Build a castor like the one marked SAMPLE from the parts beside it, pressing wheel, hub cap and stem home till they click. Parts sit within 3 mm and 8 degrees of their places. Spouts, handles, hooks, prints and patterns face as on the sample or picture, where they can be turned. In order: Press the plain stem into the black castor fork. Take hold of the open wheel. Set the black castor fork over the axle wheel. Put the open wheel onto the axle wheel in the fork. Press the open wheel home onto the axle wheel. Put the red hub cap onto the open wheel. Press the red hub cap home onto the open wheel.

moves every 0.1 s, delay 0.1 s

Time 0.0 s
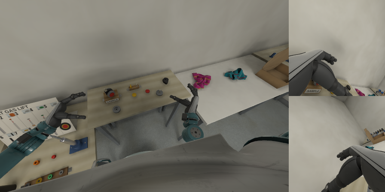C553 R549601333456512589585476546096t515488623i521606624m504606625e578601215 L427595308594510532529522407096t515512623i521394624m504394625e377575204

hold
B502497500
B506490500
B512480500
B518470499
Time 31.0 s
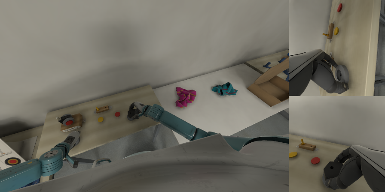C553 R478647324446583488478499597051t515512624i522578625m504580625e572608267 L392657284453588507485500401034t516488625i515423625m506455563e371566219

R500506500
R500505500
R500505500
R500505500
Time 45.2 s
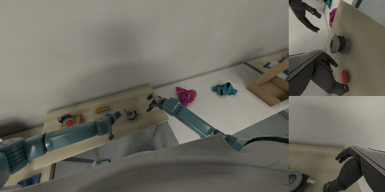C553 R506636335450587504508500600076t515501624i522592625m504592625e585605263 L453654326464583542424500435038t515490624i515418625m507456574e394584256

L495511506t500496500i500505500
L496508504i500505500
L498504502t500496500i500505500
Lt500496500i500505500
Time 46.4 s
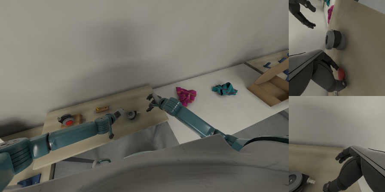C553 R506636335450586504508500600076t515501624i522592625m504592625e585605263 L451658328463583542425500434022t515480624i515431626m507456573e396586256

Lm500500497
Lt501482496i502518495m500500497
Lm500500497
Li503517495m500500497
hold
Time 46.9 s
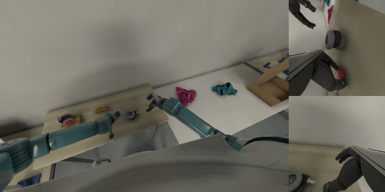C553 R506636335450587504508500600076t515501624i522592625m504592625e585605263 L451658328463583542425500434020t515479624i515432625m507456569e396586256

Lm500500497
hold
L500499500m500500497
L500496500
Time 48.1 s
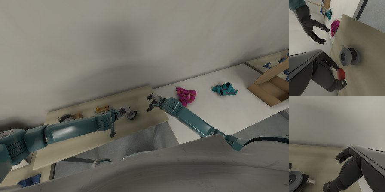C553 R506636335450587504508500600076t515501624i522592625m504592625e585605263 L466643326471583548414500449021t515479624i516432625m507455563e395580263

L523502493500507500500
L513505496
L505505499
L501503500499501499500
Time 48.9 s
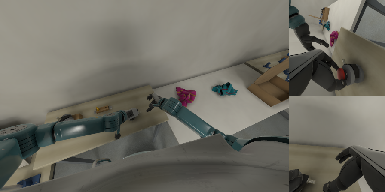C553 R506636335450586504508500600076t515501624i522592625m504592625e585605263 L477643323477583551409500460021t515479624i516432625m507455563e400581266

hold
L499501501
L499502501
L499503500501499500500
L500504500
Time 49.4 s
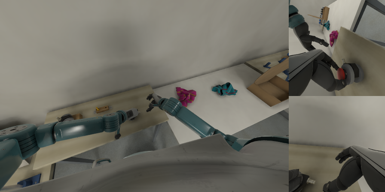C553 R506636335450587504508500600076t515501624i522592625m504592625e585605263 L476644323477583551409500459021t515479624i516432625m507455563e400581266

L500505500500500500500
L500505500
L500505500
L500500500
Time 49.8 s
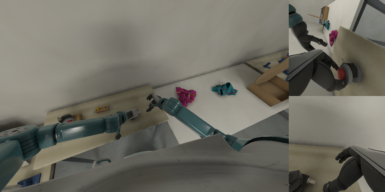C553 R506636335450586504508500600076t515501624i522592625m504592625e585605263 L476645323477583552409500459021t515479624i515432625m507455563e400582266

Lt503482496
hold
hold
hold
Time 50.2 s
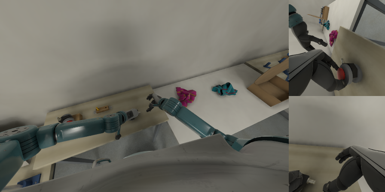C553 R506636335450587504508500600076t515501624i522592625m504592625e585605263 L476645323477583551409500459021t516479624i515432625m507455563e400582265

hold
L500499500t501488498i501511497
Lt500497500i500503500
Lt500501500i500499500
Lt500501500i501499500
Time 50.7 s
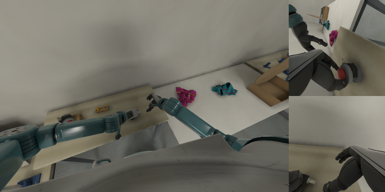C553 R506636335450587504508500600076t515501624i522592625m504592625e585605263 L476645323477583551409500459022t516480624i515431626m507455563e400582265

L500499500t500502500i501498500
L500499500499500499500t500502500i500498500
L499497501495500497500t500505500i500493500m500501503
L499495502490500496500t499503500m500501506
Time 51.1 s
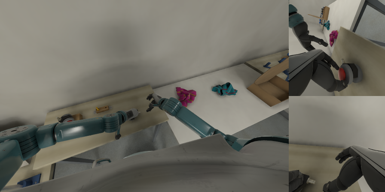C553 R506636335450586504508500600076t515501624i522592625m504592625e585605263 L476645323478584550409500459026t516483624i516429626m507455563e400582266

L498495503485500494500t499501500
L498495503481500492500m500500506
L498495503480500491500t500499500m499500505
L498496502482500491500t500499500i499500500m499500504
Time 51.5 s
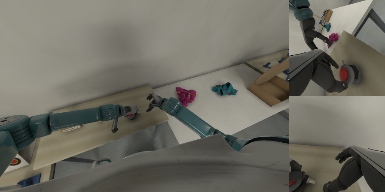C553 R506636335450587504508500600076t515501624i522592625m504592625e585605263 L476643323486595530409500459030t515485624i516423626m507456570e398574271

L499497502487500494500m500500503
L500498501492500496500
L500499500496500498500
hold
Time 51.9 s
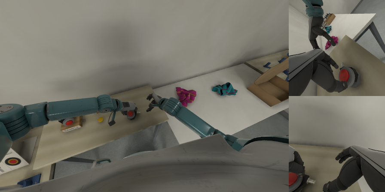C553 R506636335450587504508500600076t515501624i522592625m504592625e585605263 L476642324495599514409501459029t515484624i515423626m506456574e398566276

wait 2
Lt500494500i500506500
Lt500489500i500512500
Lt500488500i501513500
Lt500489500i501512500
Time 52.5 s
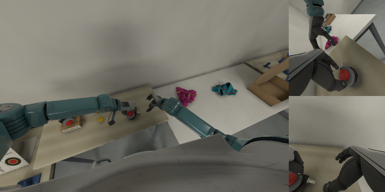C553 R506636335450586504508500600076t515501624i522592625m504592625e585605263 L476642324495599513409500459022t515479625i515428626m507456574e398565276

Lt500491500
Lt500496500
Lt500497500
Lt500497499i500505499m500500499
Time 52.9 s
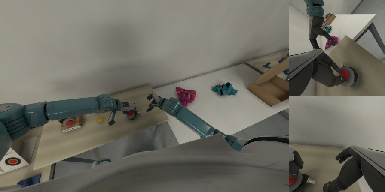C553 R506636335450587504508500600076t515501624i522592625m504592625e585605263 L476642324495599513409500459005t515468625i516440626m507456574e398565276

L500501500t500498500i500501500m499500500
L500503500
L500505500
L500506500
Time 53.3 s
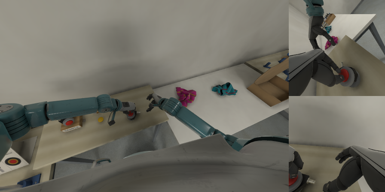C553 R506636335450587504508500600076t515501624i522592625m504592625e585605263 L476643324495599513409500459001t516466624i516442626m506456574e399566276

L500507500
L499509500i499498500m501500500
L499511499i499497500
L499513499e504502502
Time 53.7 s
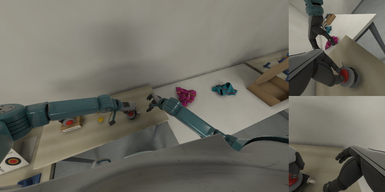C553 R506636335450587504508500600076t515501624i522592625m504592625e585605263 L476643324495599514409501459002t515467625i516443625m506456574e399566277

L499514499i499496501e504503502
L499516499t500498499i499495501e504506500
L498519499e504509498
L498521499t500497499i499494502
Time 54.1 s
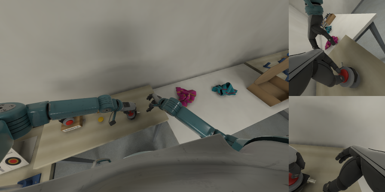C553 R506636335450587504508500600076t515501624i522592625m504592625e585605264 L476643325495599514409501459003t515467625i516443624m507456574e399565278

L500501502500500500500i499495501
Lt501492498i500502500m500500498
Li501504499m500500497
Lt501494498i501506498m500500497
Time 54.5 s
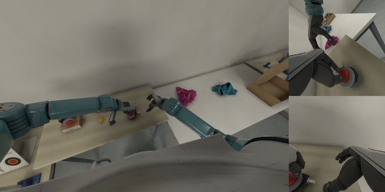C553 R506636335450587504508500600076t515501624i522592625m504592625e585605262 L476643324494599514409501459001t515465624i516441625m507456574e399565277

Lt500497500i500503499m500500497
Lt500499500
L499500500i500501500
L499498500t500505501i500496501m499500500
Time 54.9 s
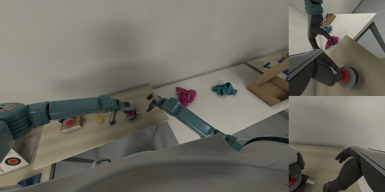C553 R506636335450586504508500600076t515501624i522592625m504592625e585605263 L476643324495599514409501459000t516460622i516445624m507456570e399566277

L500494500t499514502i499488501m499500502
L501484500t500519502i499482501m500500502
L501474499t500516501m500500502
L500465498m500500502
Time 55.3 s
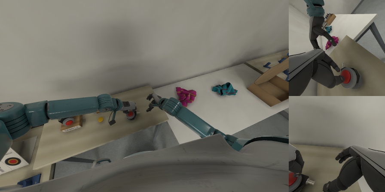C553 R506636335450587504508500600076t515501624i522592625m504592625e585605263 L476640324495599514409501459011t515471624i516434625m506456571e399564277

L501463497m500500502
L501470498
L501480498m500500501e497486503
L501490499
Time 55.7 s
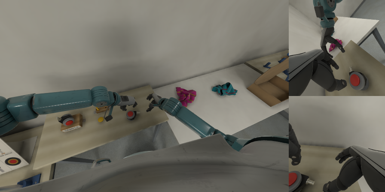C553 R506636335450586504508500600076t515501624i522592625m504592625e585605263 L477626323495599514409501459024t515480624i515426625m506456573e395557277

hold
hold
hold
hold
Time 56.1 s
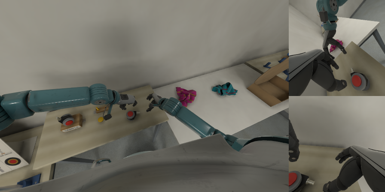C553 R506636335450586504508500600076t515501624i522592625m504592625e585605263 L477623323495599514409501459024t515481624i515426625m506456574e395555278

hold
hold
hold
hold
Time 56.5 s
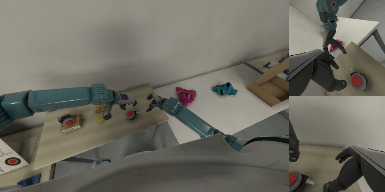C553 R506636335450587504508500600076t515501624i522592625m504592625e585605263 L477623323495599514409501459024t515481624i515426625m506456574e395555278

hold
hold
hold
hold
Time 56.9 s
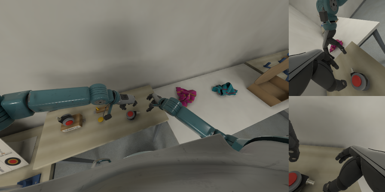C553 R506636335450587504508500600076t515501624i522592625m504592625e585605263 L477623323495599514409501459024t515481624i515426625m506456574e395555278

done
